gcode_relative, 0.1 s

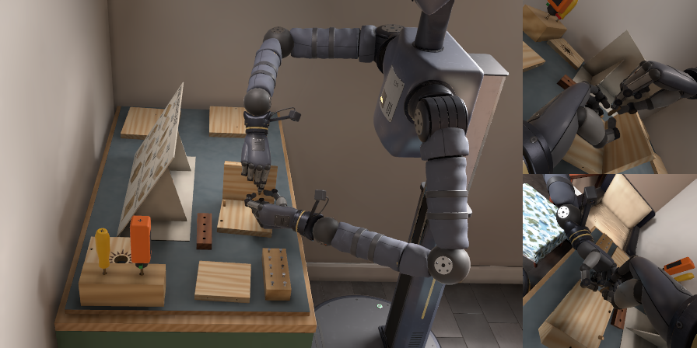R 461 100 155, 2 1 -100, 0 100 1, 0, tips 15 39 124, 17 56 125, 6 45 63, -10 42 56, -22 41 51. L 462 93 128, 34 -94 0, -94 -34 0, 10, tips 18 -29 107, 18 -65 108, 6 -43 74, -10 -40 65, -22 -40 58. Base. Camera 641 1447 1093, -11 -83 -55, -99 8 8

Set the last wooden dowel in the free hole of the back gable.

T2 G91 G1 X-0.5 Y2.0 Z-0.1 A0.0 B0.0 C0.0 S9.8
